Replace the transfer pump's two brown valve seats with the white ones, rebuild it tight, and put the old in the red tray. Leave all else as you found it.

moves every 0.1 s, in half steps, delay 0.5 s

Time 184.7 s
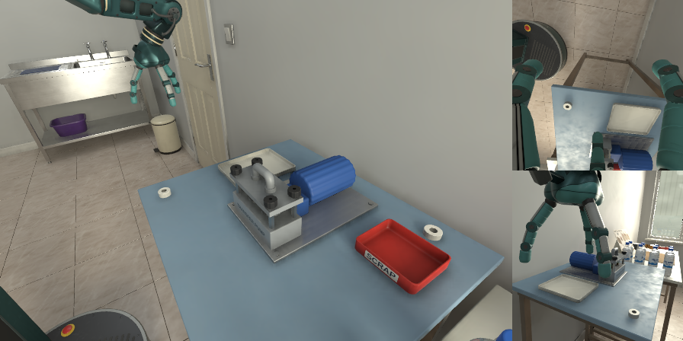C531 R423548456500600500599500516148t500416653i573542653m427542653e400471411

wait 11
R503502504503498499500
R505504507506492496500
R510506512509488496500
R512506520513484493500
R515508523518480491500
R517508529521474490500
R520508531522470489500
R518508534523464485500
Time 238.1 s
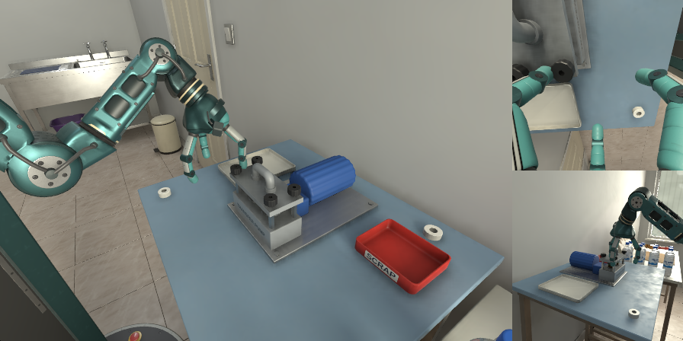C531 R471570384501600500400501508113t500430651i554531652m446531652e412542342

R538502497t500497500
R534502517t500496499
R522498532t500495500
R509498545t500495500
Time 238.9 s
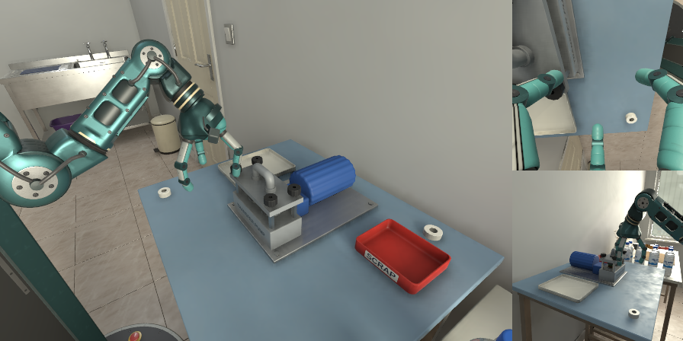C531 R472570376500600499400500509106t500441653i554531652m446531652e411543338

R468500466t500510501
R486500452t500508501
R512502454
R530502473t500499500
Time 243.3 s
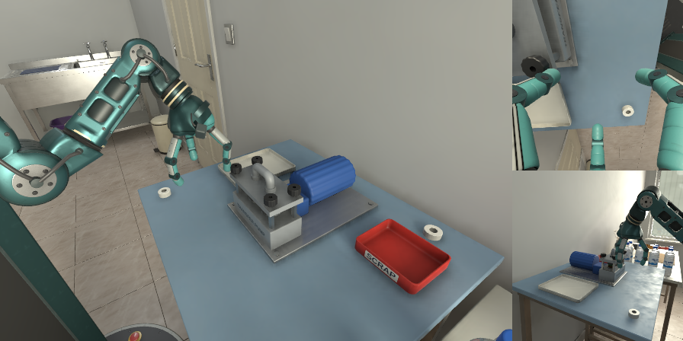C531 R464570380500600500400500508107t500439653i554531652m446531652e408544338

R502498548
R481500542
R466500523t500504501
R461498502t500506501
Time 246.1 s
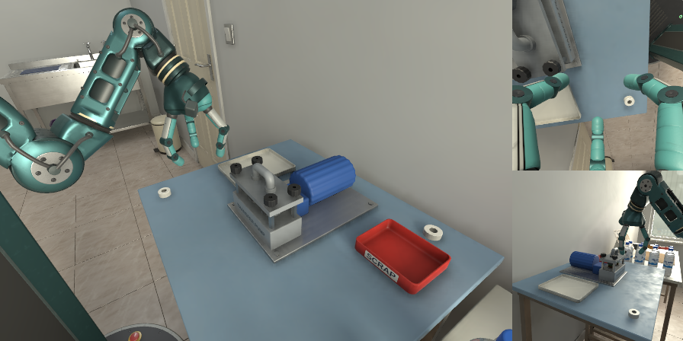C531 R466558379500600500402500521077t500450653i539523653m461523653e413541344

R530492499500508500500t500511496i484491493m516491493
R531492500500510500500t500502500i498499500m502499500
R531498500500514500500t500502501
R529506501500518500500t500500502
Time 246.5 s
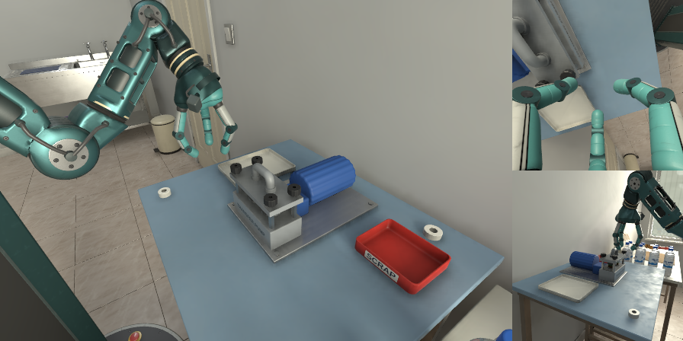C531 R473555379500600500409500541049t500463653i527516653m473516653e419538349

R522518500500522500500t500511496i487493494m513493494
R513524500501526498500t500502500i502501500m498501500
R507522499501530498500
R502518501500530500500
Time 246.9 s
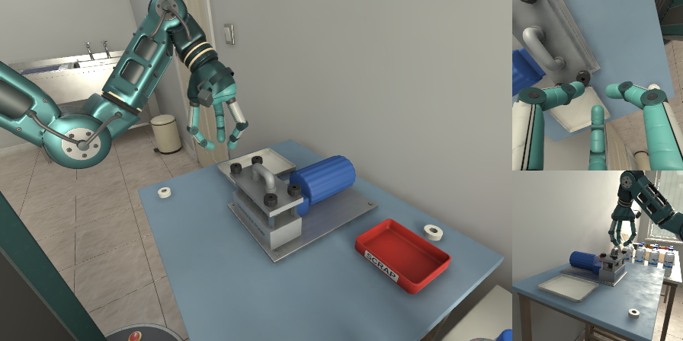C531 R479554379500600500412500548027t500473650i517510649m483510649e425534351

R500520500500522500500
R500524500498510499500
R500528500500504500500
R500530500
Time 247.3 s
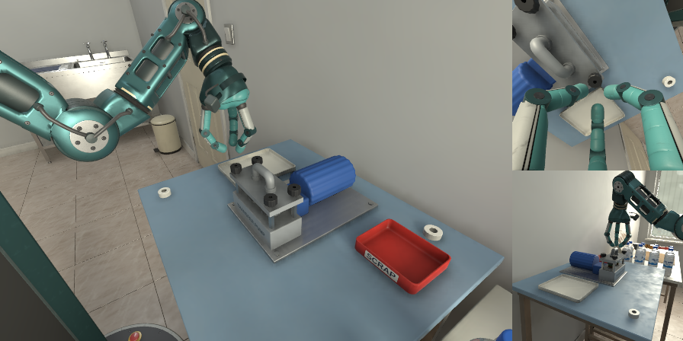C531 R484557379500600500421500562021t500478650i515509649m485509649e428532352

R498530499500500500500
R498528499
R500516500
hold
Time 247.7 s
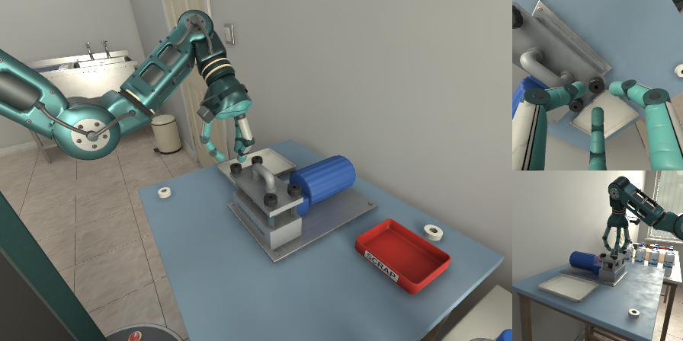C531 R485562379500600500432500574036t500474652i523513652m477513652e428532353

hold
R500500500
hold
hold
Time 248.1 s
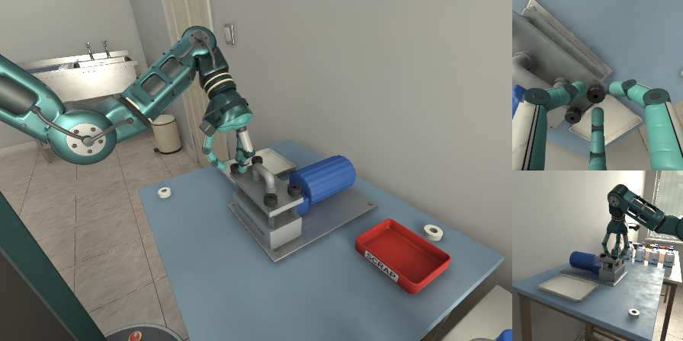C531 R485568379500600500433500574037t500474652i523513652m477513652e426533351

R501500498
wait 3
Rt500504500i497498500m503498500
hold
Rt500504500i496498500m504498500
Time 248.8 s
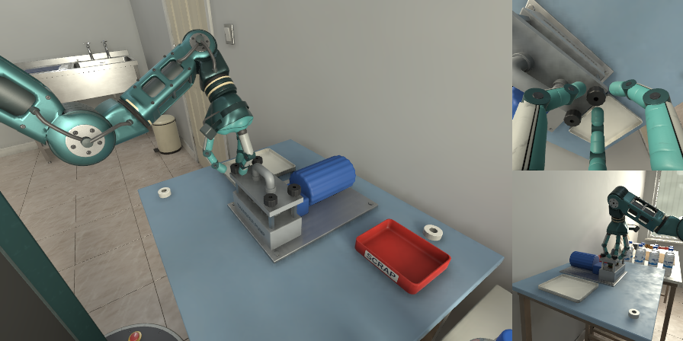C531 R485569379500600500433500574037t500474652i523513652m477513652e426534351

Rt500504500i496498500m504498500
Rt500504500
Rt500504500i496498500m504498500
Rt500499500i496498500m504498500
Rt500499500m499500500
Ri499499500
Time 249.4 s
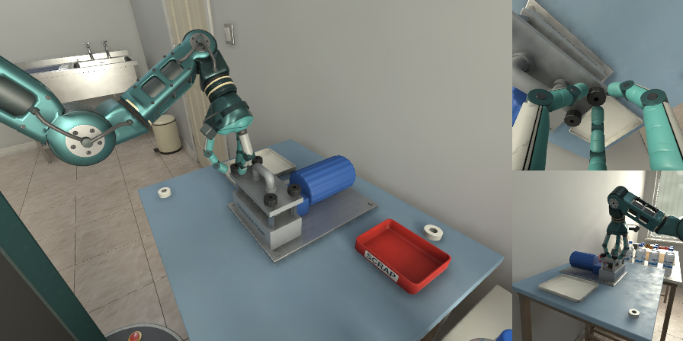C531 R485569379500600500433500574030t500478652i521512652m479512652e426534351

Rt500507498i494496497m507496497
Rt500512496i488493494m514492494
Rt500510496i489494494m513493494
R500500500500478500500t500510495i488493493m513492493
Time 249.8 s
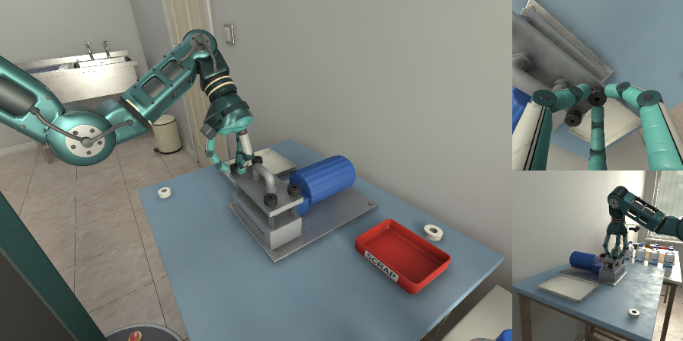C531 R485569379500600500433500574023t500480653i517510652m482510653e426534351

R500500500500436500500
R498500499500408500500
R498500499500400500500t500511495i488493493m514492493
R500500500500400500500t500513494i486492492m516491492
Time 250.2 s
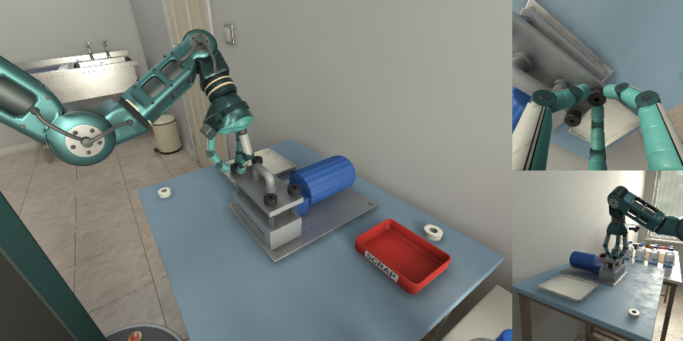C531 R485569379500600500433500574021t500481652i515509652m483510652e426534351

R500500500500400500500t500514494i484491491m517490491
R500498500501422498500t500515493i483490490m518490490
R498492499501462498500
R497490501
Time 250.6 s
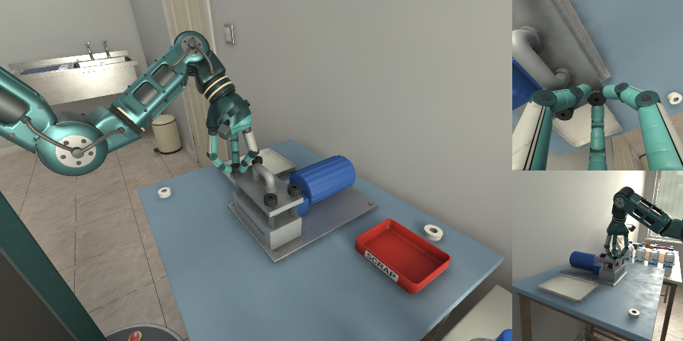C531 R485569379500600500409500541020t500481652i515508651m483510652e423537347

R499490502t500510495i489493494m513493493
R500492500
hold
Rt500510496
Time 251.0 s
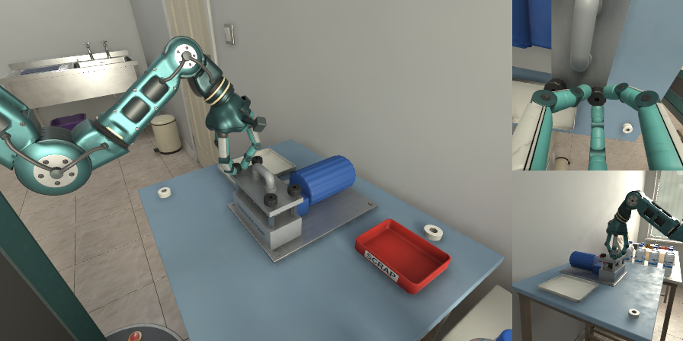C531 R485569379500600500404500473019t500482652i515508651m484509652e420540340

hold
hold
R495484502
R487476504
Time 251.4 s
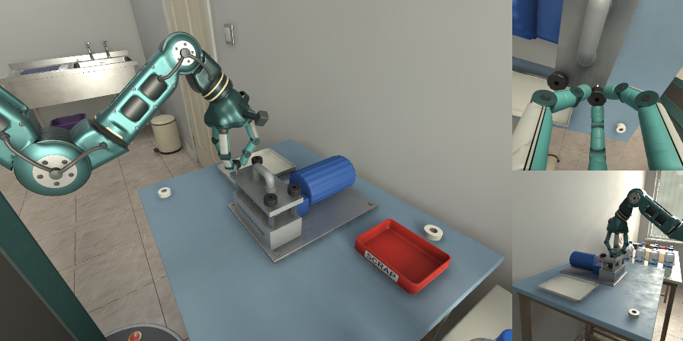C531 R485567379500600500405500469020t500481652i515509651m484510652e420540340

R466502514
R444538521
R434560524499502502500
R434568524
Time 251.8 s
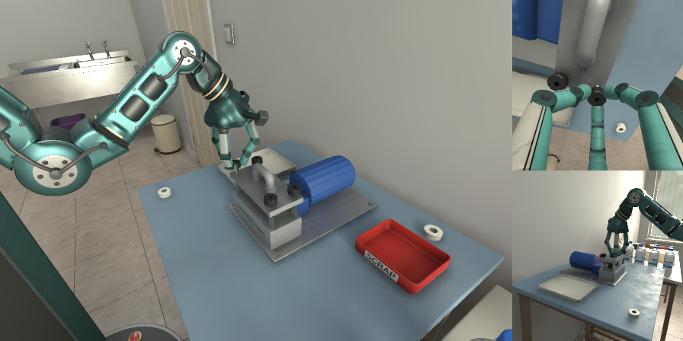C531 R485567379500600500405500469020t500481652i515509651m484510652e420540340

R439576523
R447582520
R462582512
R478576507t500511495m514493493
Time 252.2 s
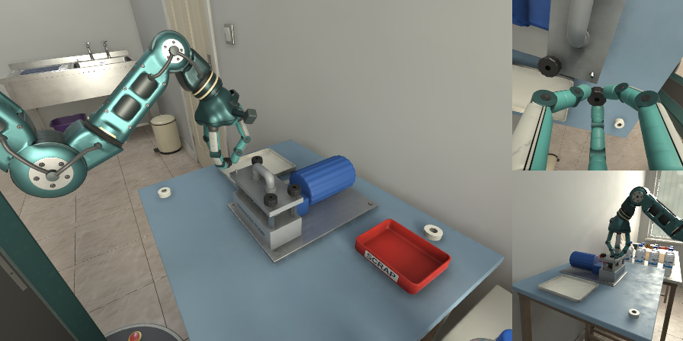C531 R478568382500600500405500469020t500481652i515509651m484510652e416542340

R492560503t500513494i487492493m516492492
R497538501t500511495i489493494m514493493
R500518500i490493494m513493493
Rm514493493
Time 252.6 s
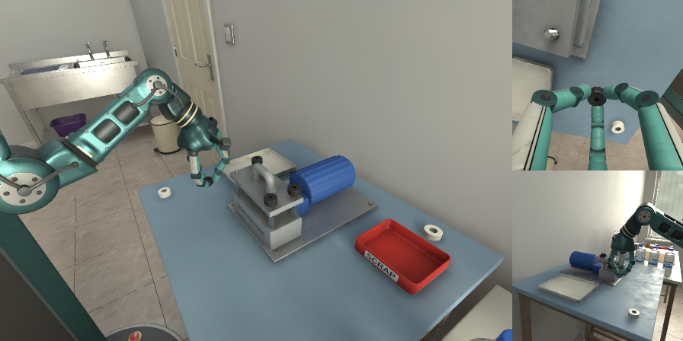C531 R464584387500600499405500470020t500481652i515509651m484510652e405545335

Rm514493493
hold
Rt500508497i492495496m510495495
Rt500503499i497498499m504498499
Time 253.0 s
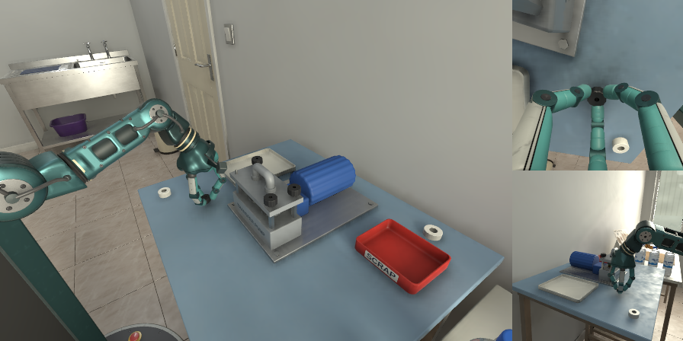C531 R461598388500600499405499470020t500481652i515509651m484509652e402546333

Rt500499500i501500500m499500500
Rt500499500i501501500
Rt500498500i502501500m499501500
Rt500498500i502501500m498501500
Rt500494500i505503500m495503500
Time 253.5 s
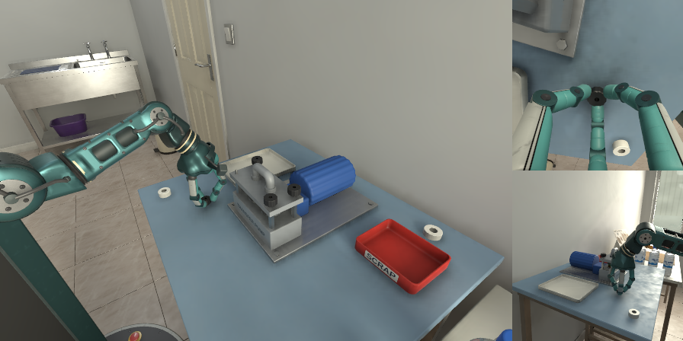C531 R461598388500600500405500470020t500481652i515509651m483510652e402546333

Rt500495500i505503500
hold
hold
R500498500i502501501
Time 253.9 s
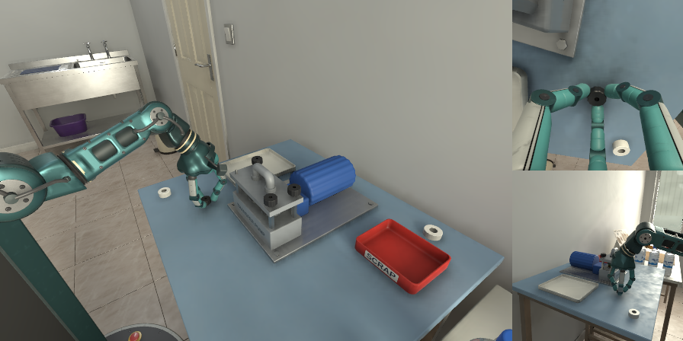C531 R461598388500600500405500470025t500479653i517510652m482511652e402546333

R500482500501502498500
R503460499501504498500
R507438499500508500500
R516422499499516502500
R525424499499526502500
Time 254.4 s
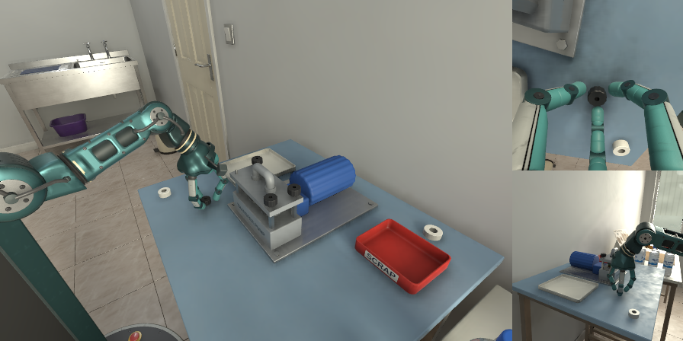C531 R461598388500600500405500470035t500474653i522513652m477513652e402546333

R530438498500532500500
R534452499500536500500
R534464499500536500500
R535472498500536500500
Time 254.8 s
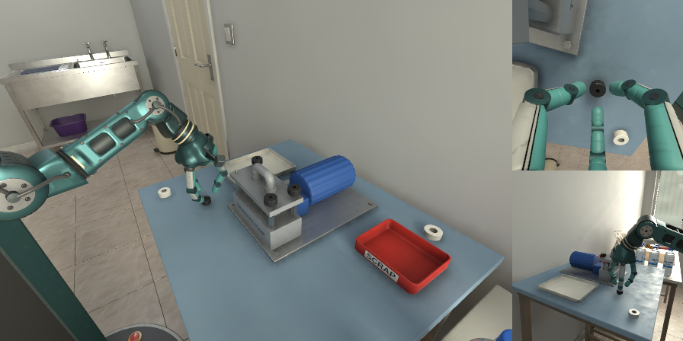C531 R462590388501600500404501473036t500474653i523513653m477513652e403546334

R533478497499536502500
R532480498500536500500
R534480499498534499500
R535480498498534499500
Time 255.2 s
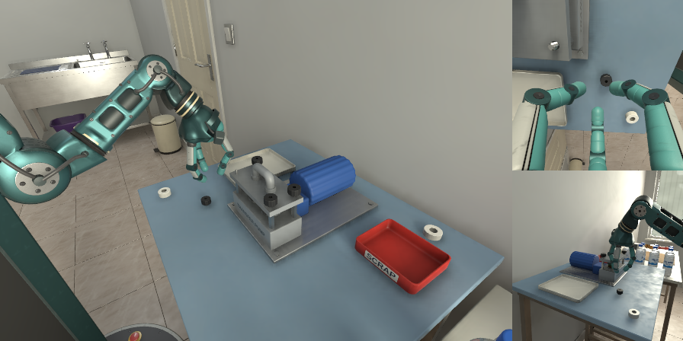C531 R468576387500600500400500496036t500474653i523513653m477513652e410543341

R535478498500536500500
R532480498500536500500
R532480498500536500500
R535480498500536500500
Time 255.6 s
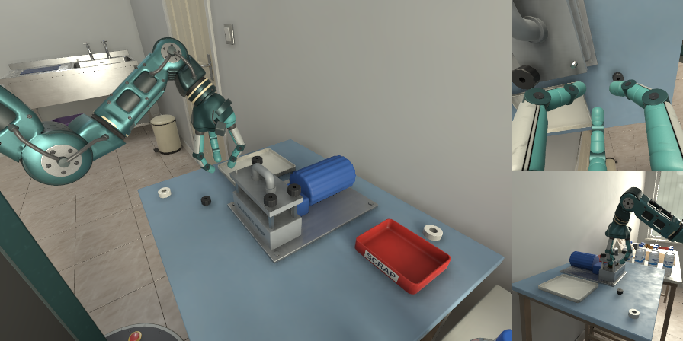C531 R476571387500600501403500523036t500474653i523513653m477513652e417539347

R534482499500534500500
R534486499500534500500
R533492497500536500500
R533504497500534500500
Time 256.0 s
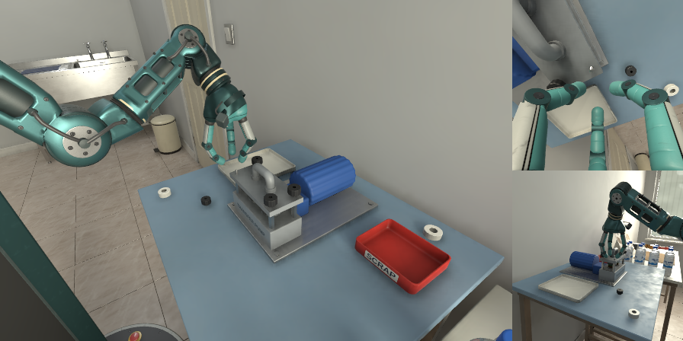C531 R483566387500600500412500548036t500474653i523513653m477513652e424534352

R530520499500530500500
R518532500500520500500
R506534501
R500522500
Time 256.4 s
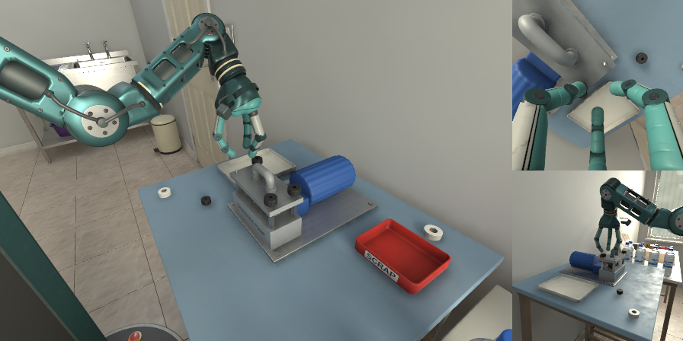C531 R491562386500600500429500570036t500474653i523513653m477513652e432527357

hold
hold
hold
Rt500503500i497498500m502499500
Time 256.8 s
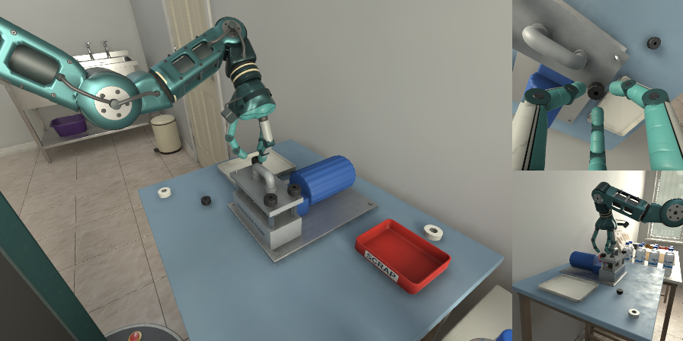C531 R497566386500600500446500584036t500474653i523513653m477513652e438522359

Rt500505500i495497500m504497500
Rt500505500
Rt500505500i495497500m504497500
Rt500505500i495497500m505497500
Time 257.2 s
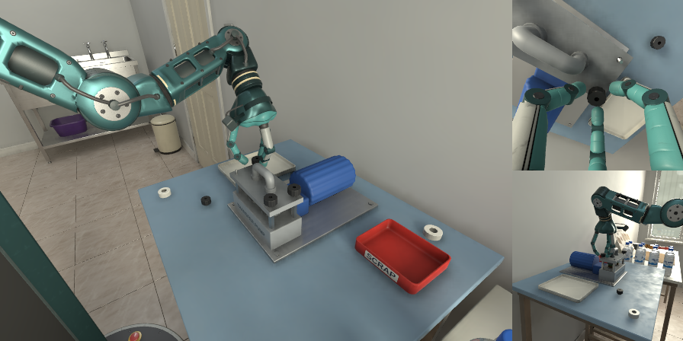C531 R497569386500600500446500584036t500474653i523513653m477513652e438522359

Rt500505500i495497500
Rt500500499i495497500m501500500
Rt500504498i494497497m506497497
Rt500510495i488493492m513492493
Rt500515494i483490490m518489490
